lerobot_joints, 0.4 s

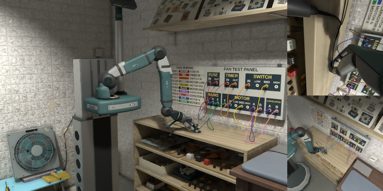R joints -60 57 121 -60 -66, 354 468 11, 77 25 -58, -30 95 1, 4, tips 15 34 124, 16 60 126, 7 45 63. Torso joints 660. Base. Camera 1349 -812 457, -76 64 -14, 65 76 -1
{"j1.pos": -60.5, "j2.pos": 56.9, "j3.pos": 120.5, "j4.pos": -59.8, "j5.pos": -66.2, "grip.pos": 4, "thumb_x.pos": 14.7, "thumb_y.pos": 33.5, "thumb_z.pos": 124.1, "index_x.pos": 15.6, "index_y.pos": 60.4, "index_z.pos": 125.8, "middle_x.pos": 6.6, "middle_y.pos": 45.1, "middle_z.pos": 63.0, "t1.pos": 660.2, "forward.pos": 0.0, "left.pos": 0.0, "turn_left.pos": 0.0}

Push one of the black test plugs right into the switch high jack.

{"j1.pos": -60.8, "j2.pos": 56.8, "j3.pos": 120.9, "j4.pos": -60.1, "j5.pos": -66.1, "grip.pos": 0, "thumb_x.pos": 14.8, "thumb_y.pos": 37.6, "thumb_z.pos": 124.0, "index_x.pos": 15.6, "index_y.pos": 55.9, "index_z.pos": 125.5, "middle_x.pos": 6.6, "middle_y.pos": 43.1, "middle_z.pos": 74.0, "t1.pos": 660.2, "forward.pos": 0.0, "left.pos": 0.0, "turn_left.pos": 0.0}
